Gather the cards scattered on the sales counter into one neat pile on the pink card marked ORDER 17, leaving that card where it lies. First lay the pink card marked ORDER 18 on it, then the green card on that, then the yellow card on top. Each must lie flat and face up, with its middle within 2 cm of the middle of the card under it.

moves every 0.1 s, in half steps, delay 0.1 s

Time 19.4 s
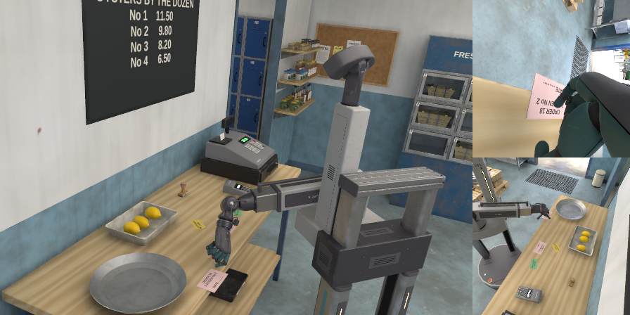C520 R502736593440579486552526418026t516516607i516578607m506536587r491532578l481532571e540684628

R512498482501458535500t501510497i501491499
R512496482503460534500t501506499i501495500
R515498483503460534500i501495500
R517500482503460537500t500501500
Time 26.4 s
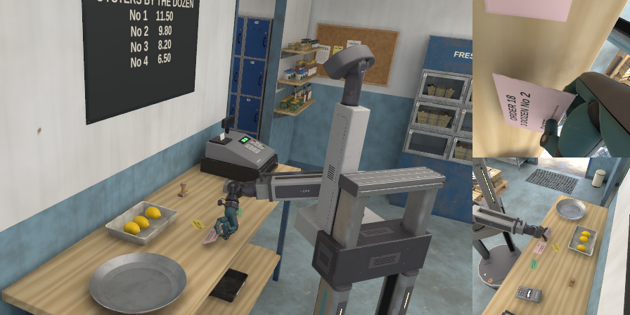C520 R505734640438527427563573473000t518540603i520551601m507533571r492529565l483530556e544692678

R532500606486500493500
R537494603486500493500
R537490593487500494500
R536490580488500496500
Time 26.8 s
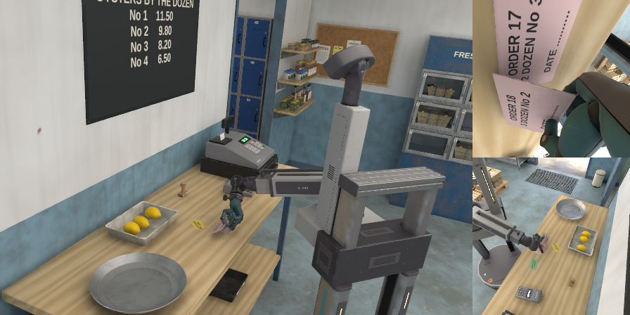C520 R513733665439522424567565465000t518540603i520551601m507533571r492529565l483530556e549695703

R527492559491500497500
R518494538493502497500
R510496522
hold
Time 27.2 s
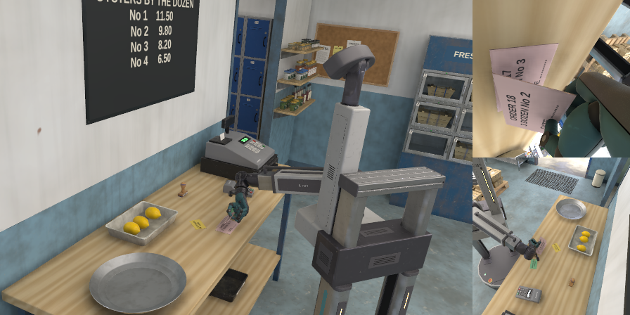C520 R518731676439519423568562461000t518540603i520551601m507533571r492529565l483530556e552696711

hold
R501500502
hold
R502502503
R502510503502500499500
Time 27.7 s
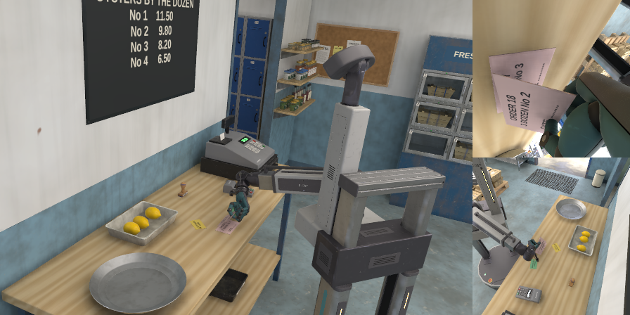C520 R518731677438519423568562460000t518540603i520551601m507533571r492529565l483530556e553696712

R502516503503502498500
R504516502505504497500
R504514502505504497500
R502510503
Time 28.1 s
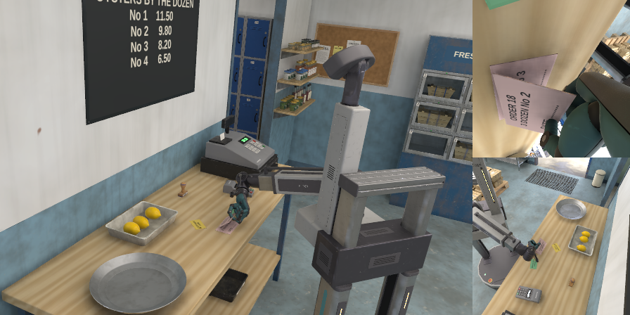C520 R519735677437522425568561461000t518540603i520551601m507533571r492529565l483530556e553697711

Rt501504498i501498499
R502500503t501500500i501500500r500500501
Rt500499500i500501500r500500501
Rr500500499
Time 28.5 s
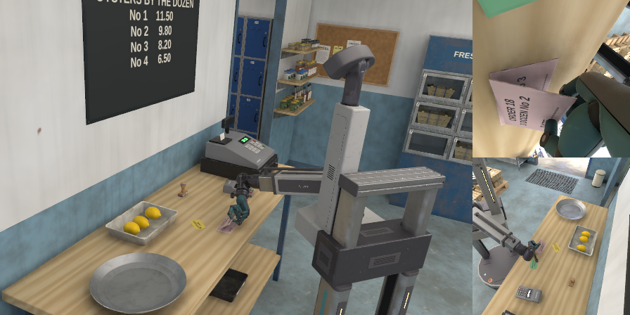C520 R519736677437523426569561461000t518540604i521552602m507533571r492529565l483530556e554697711

Rt500499500i499501500r500500499
Rt500498499
Rt500494501i499505501m500500501r500500501l500500501
Rt500492500i498510502m500501508r500500504l500500506
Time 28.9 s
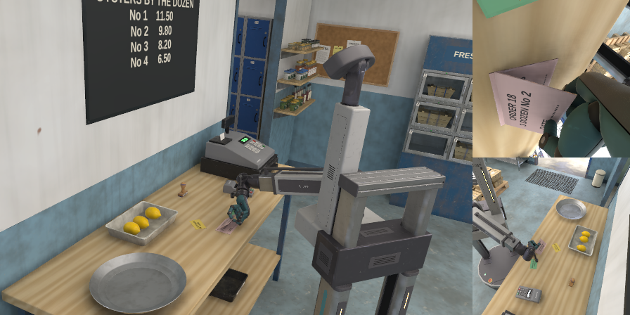C520 R519736677437523426569561461000t518538603i520553602m507533571r492529565l483530557e554697711

Rt500495500m500502509r499502509l500499507
Rt500499500i499505502l500501508
Rm499502505r499502506
Rt500502501r500501503l500501503
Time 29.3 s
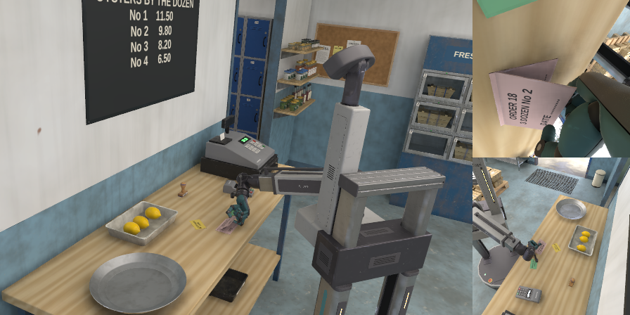C520 R519736677437523426569561461002t518532604i518563604m507534580r491530574l483530565e554697711

Rt500501500m500501503r500501503l500501502
Rm500501503l500501502
Rm500501503l500501504
R504498502
R509498499m500501502
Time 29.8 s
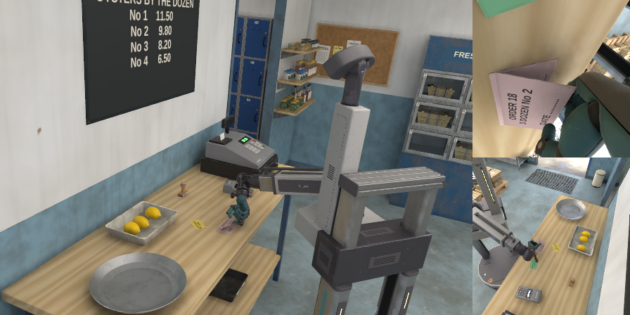C520 R519736677437523426569561461002t518533604i518563605m506536585r491532578l482532569e554697711

R517494496m500500502
R521492496
R517484496m500500501
R509472499
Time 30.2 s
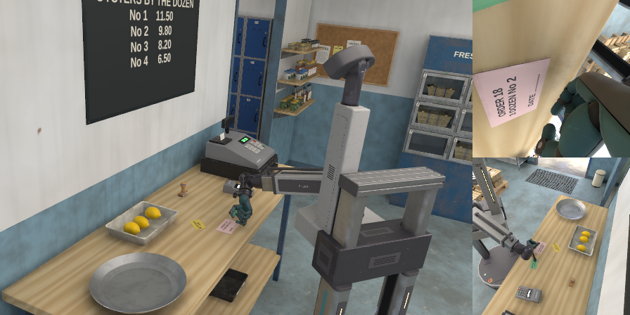C520 R522734676437523426569561461002t518533604i518563605m506536586r491532578l482532570e557696710

R503456501500500500500
R501440502
R501440502
R501456504
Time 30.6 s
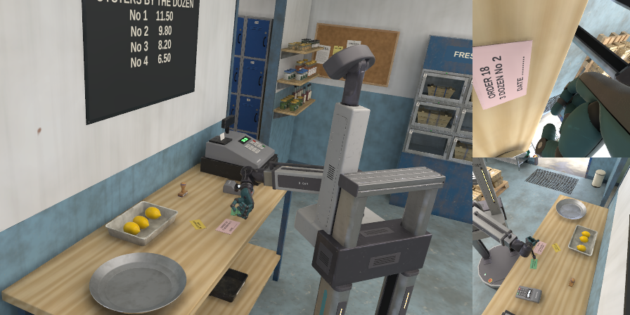C520 R523724675437523426569562461002t518533604i518563605m506536587r491532578l482532570e558689709

R501476504
R501490502
hold
hold
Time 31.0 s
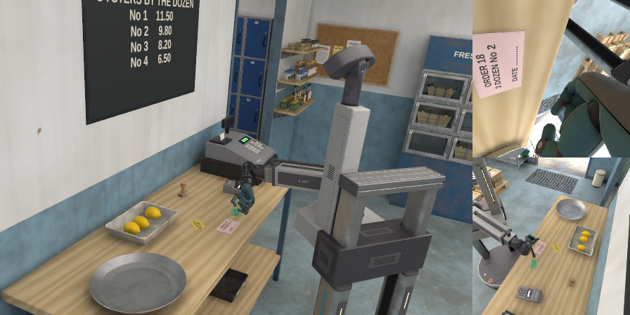C520 R523719675437523426569561461002t518533604i518563605m506536587r491532578l482532570e558684709

hold
Rt500499502i499503501m500501501
Rt500487513i498516505m499510512r499502506l499501503
Rt500463518i497541505m497538527r497521527l497507515
Rt499442505i501552499m497572523r493560536l491537532
Rt496447490i505544492m499575504r497583519l488575517
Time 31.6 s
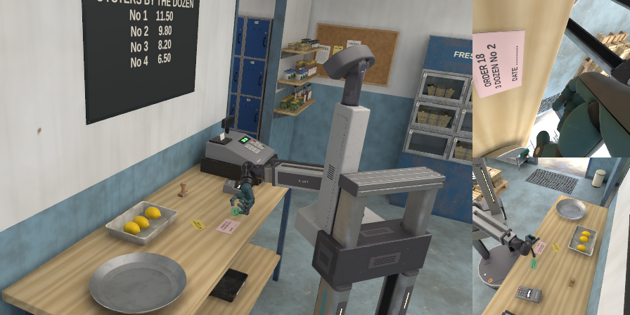C520 R523719675437523426569561461032t518518617i516582611m505549601r490536589l481534575e558684709

Rt496466484i505529488m501553493r499573496l489580491
Rt498486488m501524492r502540487l495551480
Rm500513494r501516491l500519484
Rr501509494l500507491
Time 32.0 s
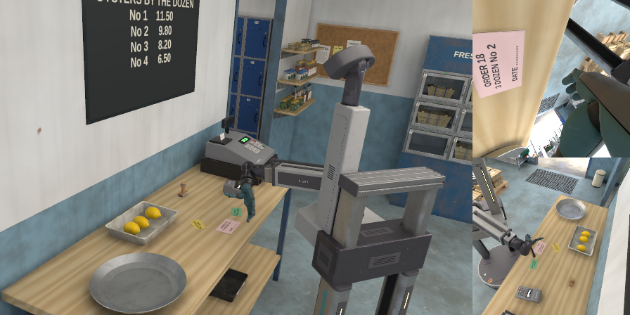C520 R523719675437523426569562461093t514464607i521629601m504625607r487623606l468617586e558684709

R489498505500506500500m500504497
R468496506499516503500
R441490508495532503500r500501499
R412484512491548504500
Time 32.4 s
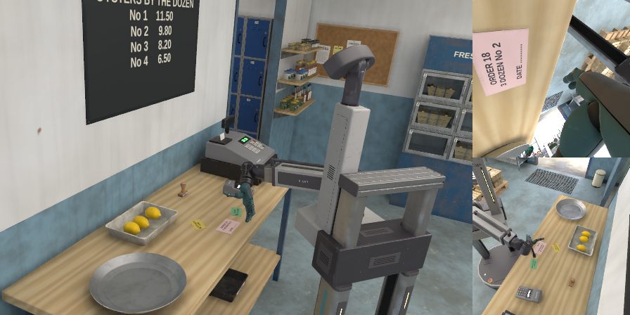C520 R519719676433523429566562457093t515463605i521631599m504632603r488632600l468624577e557684709

R397478522486558504500
R397472529481562503500
R405468534476564504500
R413466538473562503500
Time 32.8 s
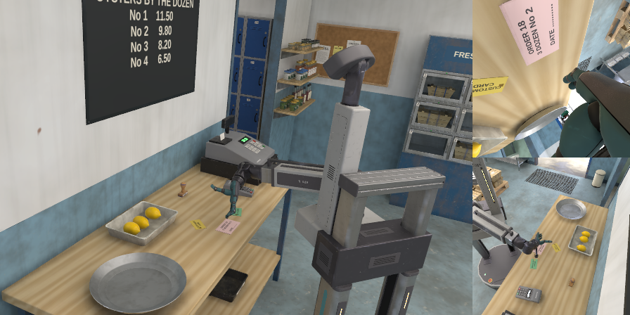C520 R497714681410516459542557430093t515463605i521631599m504632603r488632600l468624577e553684707

R422466544468560502500
R431468548465558501500
R439470550465556501500
R446470552463554503500
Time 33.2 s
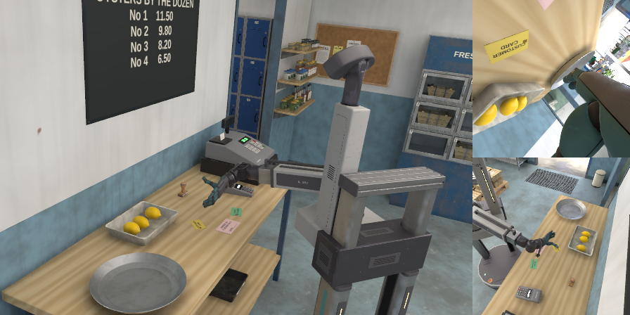C520 R479707691401511499505539408093t515463605i521631599m504632603r488632599l468624577e550684705

R454474554461552502500
R461478554459552503500
R467482555457550504500
R475488557456550505500
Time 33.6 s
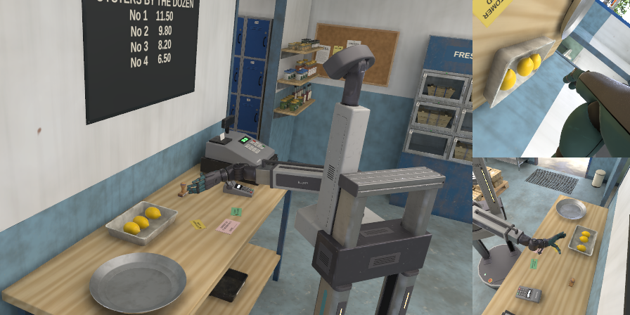C520 R468702703407515534467511406093t515463605i521631599m504632603r488632599l468624577e546684702

R481492555454548504500
R486496552454548504500
R493500550456546505500
R500506550456546505500
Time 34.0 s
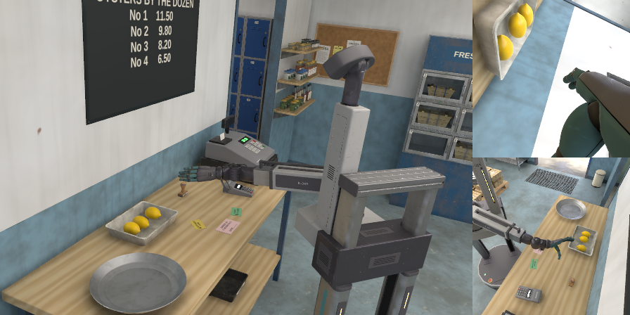C520 R464700715424529558436480426093t515463605i521631599m504632603r488632599l468624577e543684699

R503510548453546505500
R507514543453546505500
R512518540454546506500
R517522537454546506500
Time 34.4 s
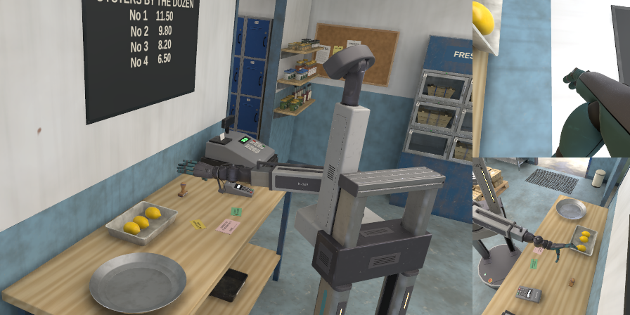C520 R465704725444549567418457463093t515463605i521631599m504632603r488632599l468624577e540684696

R521524532454546506500
R523530528456546505500
R527536523456548505500
R532538515456550505500
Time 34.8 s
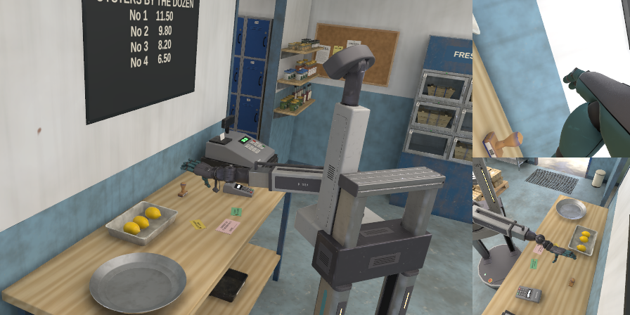C520 R470710732464569562415448509093t515463605i521631599m504632603r488632599l468624577e537684694

R536540507457550504500
R538542504459550503500
R541544497459552503500
R544544487461552502500
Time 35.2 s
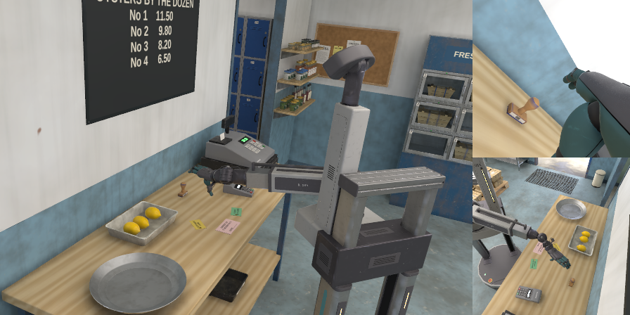C520 R477720733481586547429455554093t515463605i521631599m504632603r488632599l468624577e533684690

R547544481462552501500
R551544476463554498500
R554542469463556495500
R556540461467558493500
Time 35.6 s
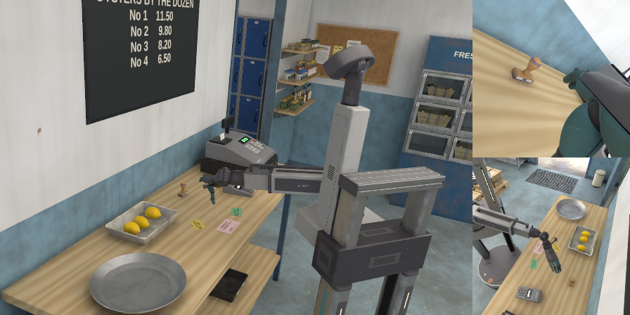C520 R488730728493597525459474587093t515463605i521631599m504632603r488632599l468624577e530685687

R559536452470558491500
R562530445471558488500
R560524442473556484500
R559520440476552482500
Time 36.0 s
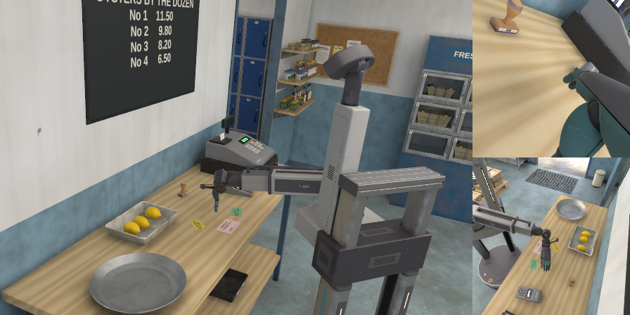C520 R501738716504600503500497600093t515463605i521631599m504632603r488632599l468624577e527685682

R551520447481544482500
R542522455485536484500
R531522467490526488500
R520520480493516490500
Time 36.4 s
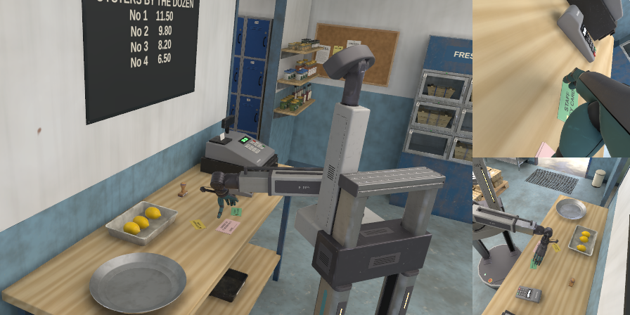C520 R512742704513598486533509594093t515463605i521631599m504632603r488632599l468624577e524686679

R511514491496508493500
R506506498
hold
hold
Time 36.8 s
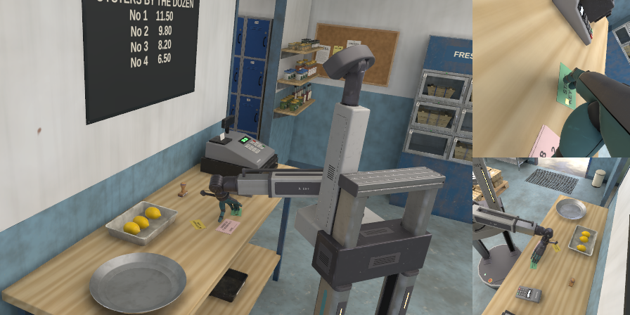C520 R515745700516597482541510591093t515463605i521631599m504632603r488632599l468624577e523689678

hold
R501506502500502500500
R502512503500504500500
R502512503
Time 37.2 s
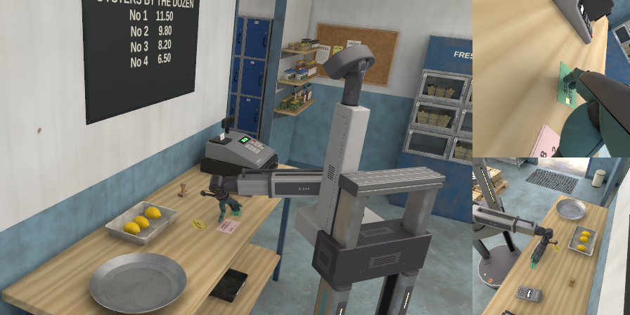C520 R515746700516597482542510590093t515463605i521631599m504632603r488632599l468624577e523689679

R502508503
R505504504498502501500
R512502507i501499500
R522502512498506501500
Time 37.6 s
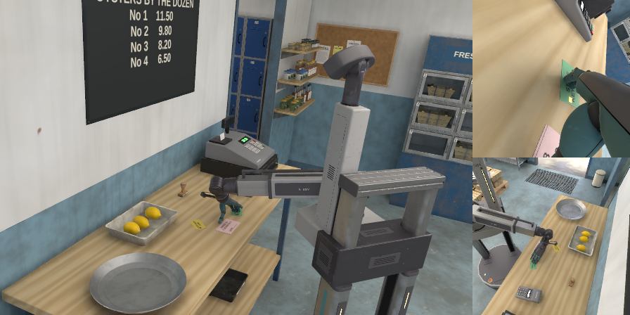C520 R516747700516597482543509590093t515463605i521631599m504633602r488632599l468624577e523691679

R530502516498508501500
R535502517498508501500
R538502518497510499500m500498502
R539502520497510499500
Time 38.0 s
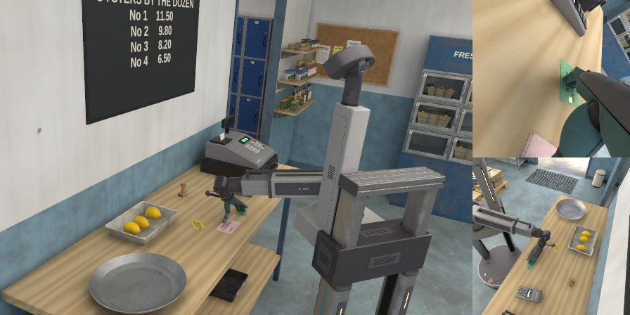C520 R522747703515597482548509587093t515463605i521631598m504633602r488632599l468624577e528691681

R538502521498510501500i500499501
R537502519497510502500m500497502
R538502518497510502500
R538502518498508501500
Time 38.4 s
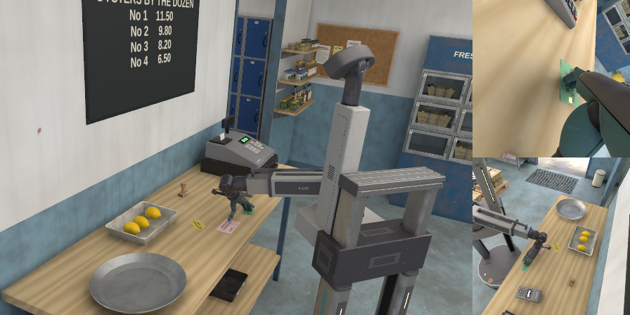C520 R530747707514597480554509583093t515463605i521630599m504633602r488632599l468624577e534690686

R539502520497508499500
R538504521497510499500
R537504519498510501500
R539502520497510502500
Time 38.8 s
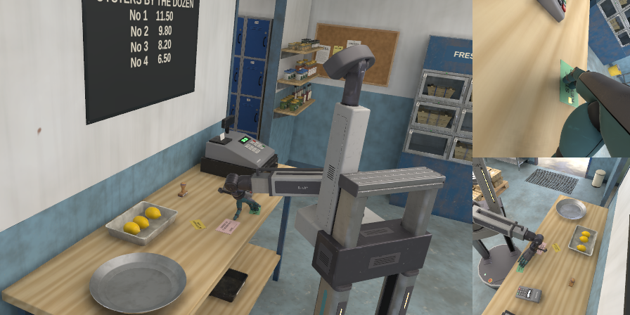C520 R537747711513597480560509580093t515463605i521630599m504632603r488632599l468624577e540690689

R539502520497510502500m501498502
R535504517498508501500i500501500
R530504516498508501500
R523502513497506502500
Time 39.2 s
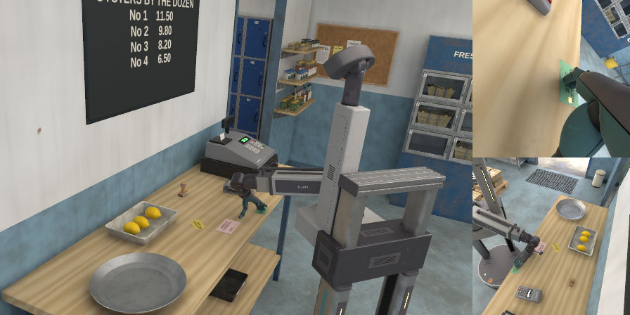C520 R545747714512597479565509576093t515463605i521631599m504633603r488632599l468624577e547690693

R515502509497504502500m500497502
hold
Rm500496502
Ri500499500
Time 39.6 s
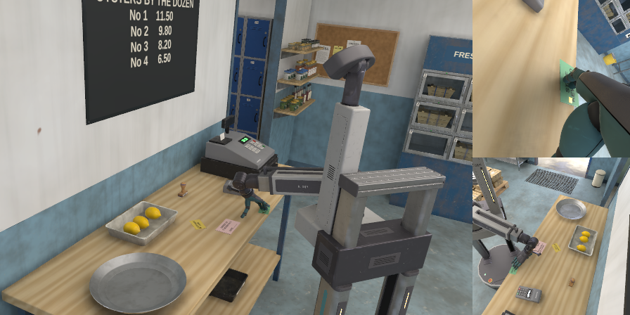C520 R548747716511597479566509574093t515463605i521631599m504632602r488632599l468624577e549690695

hold
R504502502
R509502499
R514502496
R517502493
R517502496
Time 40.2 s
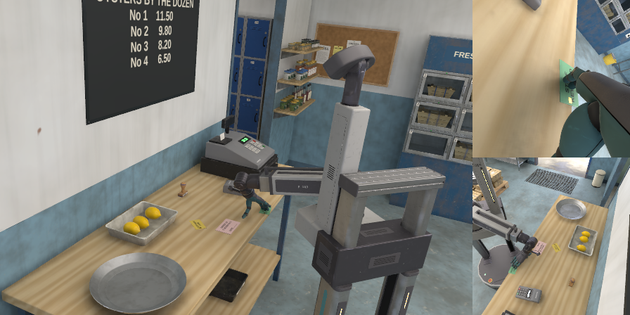C520 R549747715511597479566509574093t515463605i521630599m505632603r488632599l468624577e551690694

R511494498
R504482499
R501462502m499500501
R502450503m500502499
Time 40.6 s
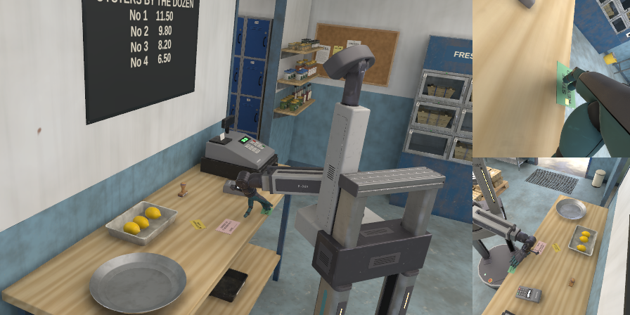C520 R551744714510597478566510574093t515463605i521630599m504629604r488632599l468624577e553688694

R502464503
Rm500502499
Rm500501499
hold
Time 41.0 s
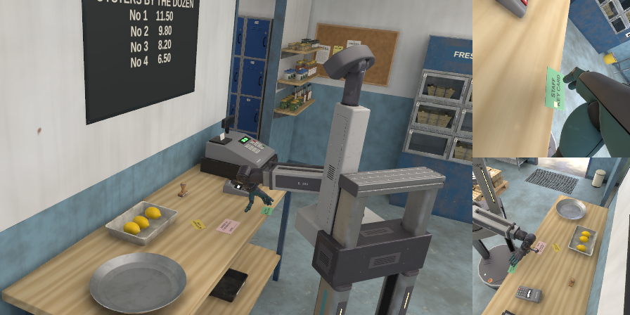C520 R551738714510597478566510574093t515463605i521630599m504632603r488632599l468624577e554682694

hold
Rt501502503i499497504m500494504r500499501
Rt501508509i497489511m499467513r499485510l500494507
Rt501518514i495481516m500432506r499438514l503467524
Rt502522513i496482513m502420485r502415494l508432519
Rt500518508i497483509m503441474r504422466l512423491
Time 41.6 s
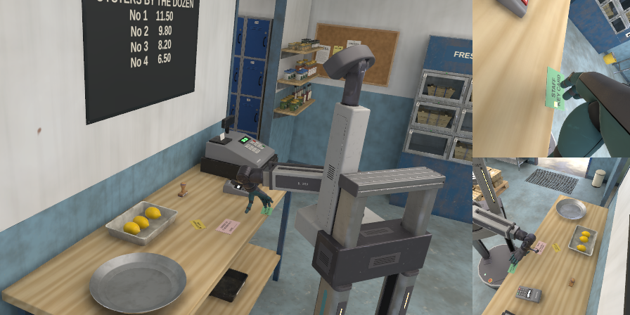C520 R551738714510597478566510574093t515471614i518620610m503596616r486609612l469614588e554683694

Rt502510503i499490504m502474480r506458465l510444472
Rt499504501m501493491l507475474
Rt499501500m500496494l503493488
R502500503t498502500i500499501r500499498l502498494
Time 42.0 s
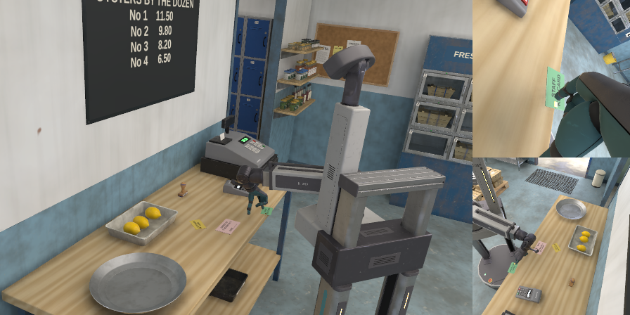C520 R551738714510597478566510574067t516489622i516603618m506539590r491531580l480533575e554683694

R512498507491504501500t499506500i500496502
R524494511481508500500t500509499i500493502r500500499
R537490516468512502500t500510500i500491503l501500500
R548486519456516505500t500509499i500491502
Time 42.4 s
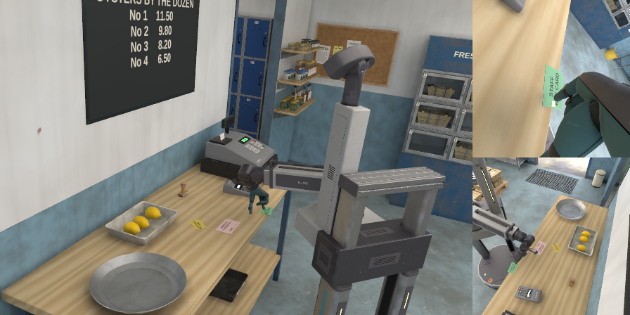C520 R554738715509595471569515571057t515495622i516599620m506536587r491531579l481532571e556681698

R550484517452518510500t500510494i500492499
R547486517452520515500t499511488i499491492
R543490517454520518500t500509487i500491487
R537494516457518521500t501509490i501491486
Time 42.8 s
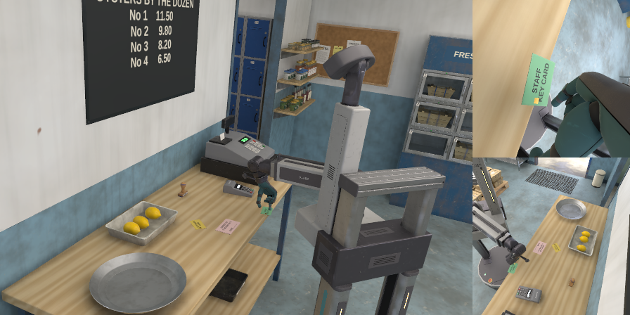C520 R563734717496580440575543551037t515509616i515587619m506536587r491531579l482532571e567678716

R535500517457518526500t502509494i502491491
R533508521460520531500t501510496i501490496
R531514525464520533500t501510497i501490498
R529518526468520535500t501509498i501494499
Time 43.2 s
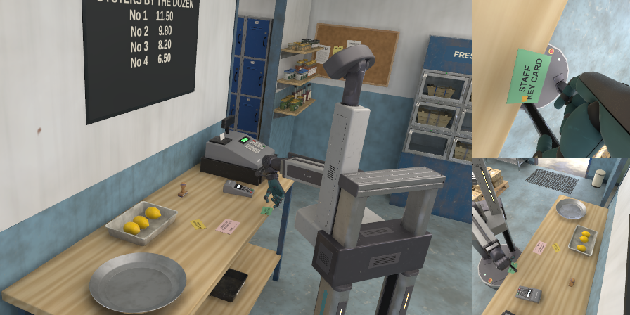C520 R570733719472553420568569522020t517521606i517575606m506536587r491531579l482532571e584682732

R529524529470522539500t501502499i501495499
R526530533476522540500t500500499i500496500
R521544529485516532500t500499500i500497500
R516554521490512521500t500502500
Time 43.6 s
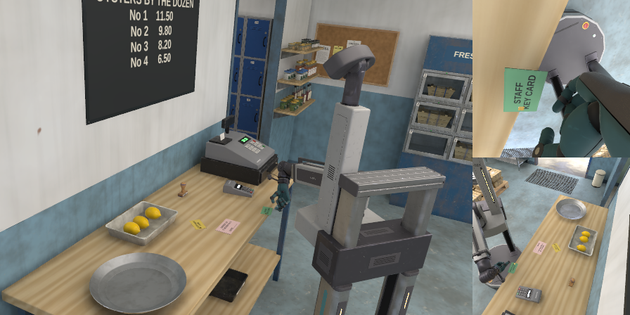C520 R576738726445520419543590493010t518527604i518567605m506536587r491531579l482532571e605697746

R509544511495508511500t500501500i501497499r500500499
R504530507t500506498i501492497m500499497r500499496l501500497
R502514503501500502500t500501500i500499500m500501500r500500499l501500500
Ri499503501m500501501l500500501
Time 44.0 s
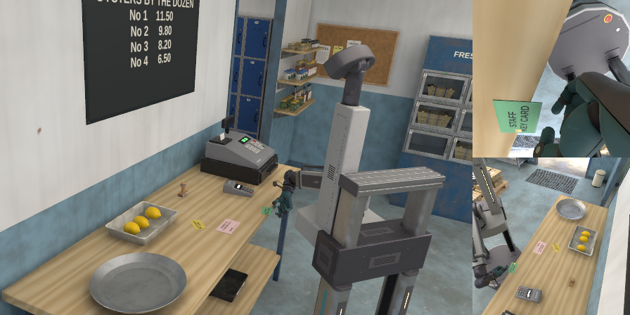C520 R577746728440513421536593488005t518529603i518563604m506536586r492531578l482532570e608704747

Rm500501502
hold
R498500501
R489500498499502498500
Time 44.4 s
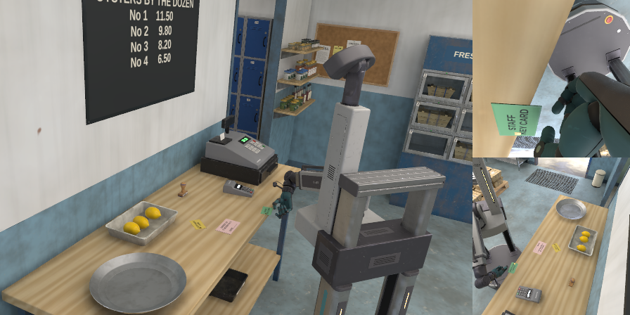C520 R577747728440513421535593488007t518529604i518566605m506537587r492531578l481532570e609704747

R478500495499506498500
R472500494500508500500
R474500493500508500500
R481500496500506500500
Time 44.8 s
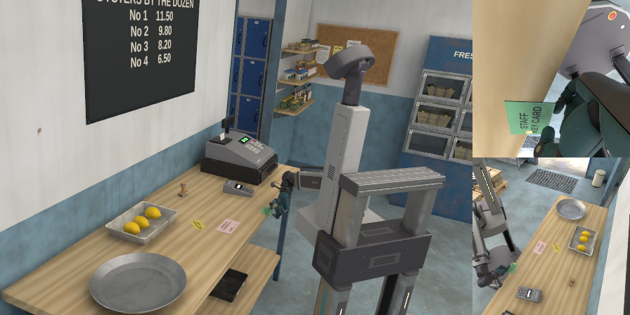C520 R572747727437513423535593487007t518529604i518566605m506537587r492531578l481532570e606704746

R487500499500504500500
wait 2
Rt500501500i500498500
Rt500505500i501495499
hold
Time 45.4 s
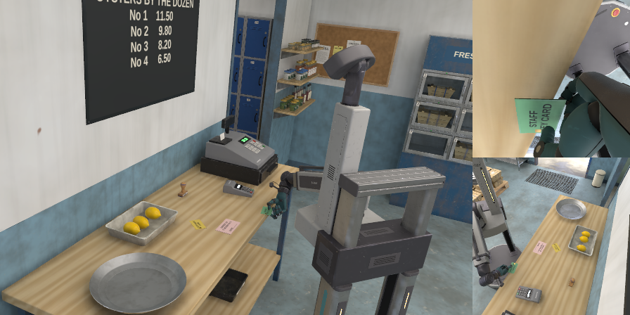C520 R570747726435513425535592486007t518529604i518566605m506537587r492531578l481532570e605704744

Ri501495499
Rt500502500i501496499
Ri500496499
Rt500502500i500496499
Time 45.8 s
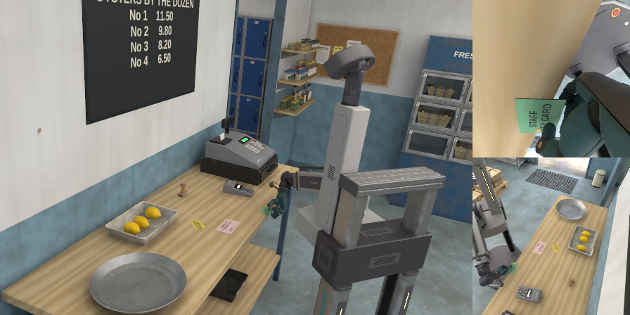C520 R570747726435513425535593486000t518534604i519560604m506536587r492531578l481532570e605704744

Rt500503500i500496499
Rt500504500i501496499
Rt500504500i501497499
Rt500504500i500498500
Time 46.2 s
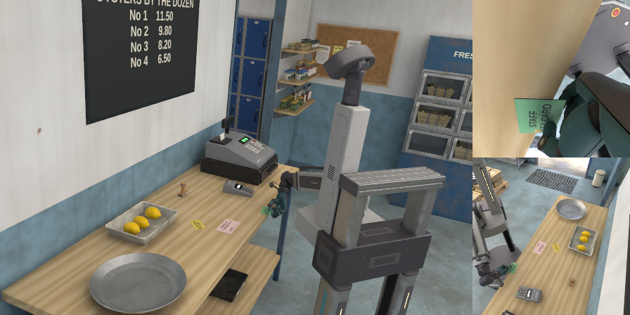C520 R570747726435513425535593486000t518538604i520555603m506536587r492531578l481532570e605704744

Rt500501500i500500501
Rt500501498i500498499m500499499r500500499l501500499
Rt501503496i501495496m500498496r500499496l502500497
Rt501505495i501493495l502499496
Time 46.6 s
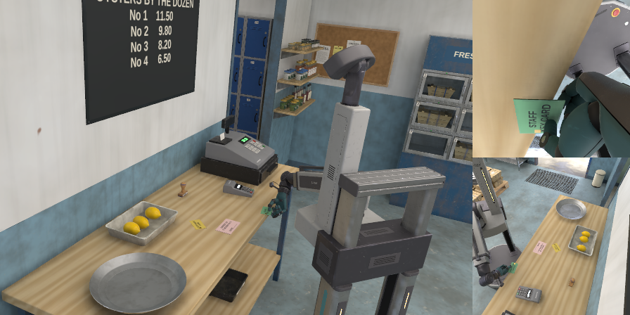C520 R570747726435513425535593486000t517539604i520554603m506536586r492531577l482532570e605704744

R501498502t501506496m500498496r500499496l502499496
R501490502t501507497m500498496r500499496l502499496
R497478499m500498496r500499496l501499496
R487460494498502497500i501495497m500499496r500499496l501499496
